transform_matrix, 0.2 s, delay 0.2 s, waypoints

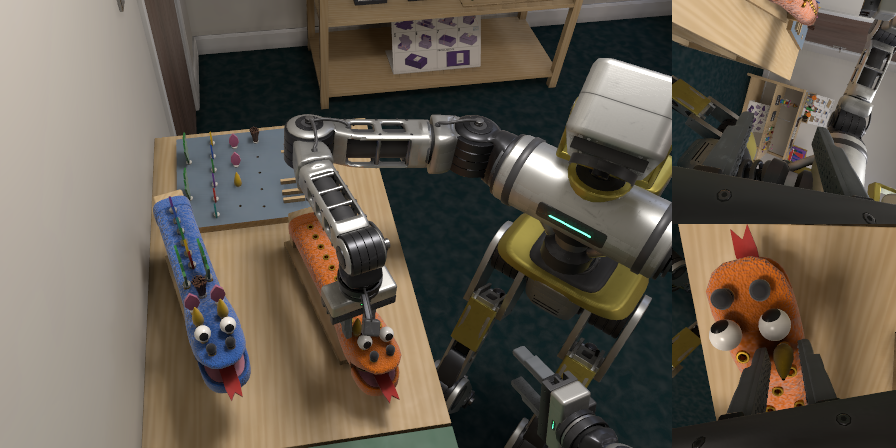R 407 -204 161, -1 0 -100, 89 -46 0, 27. L 328 57 203, -44 -84 -31, -15 -27 95, 56. Base. Camera 887 134 1107, -51 -41 -76, -63 78 1
right matrix: 0.462 0.887 -0.006 0.407 0.887 -0.462 -0.004 -0.204 -0.007 -0.003 -1.000 0.161; gripper: 0.027
left matrix: 0.885 -0.148 -0.442 0.328 -0.466 -0.268 -0.844 0.057 0.007 0.952 -0.306 0.203; gripper: 0.056
base: 0.000 0.000 0.000

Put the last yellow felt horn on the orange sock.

right matrix: 0.462 0.887 -0.003 0.407 0.887 -0.462 -0.006 -0.204 -0.007 0.000 -1.000 0.199
left matrix: 0.884 -0.150 -0.443 0.328 -0.467 -0.273 -0.841 0.057 0.005 0.950 -0.311 0.202
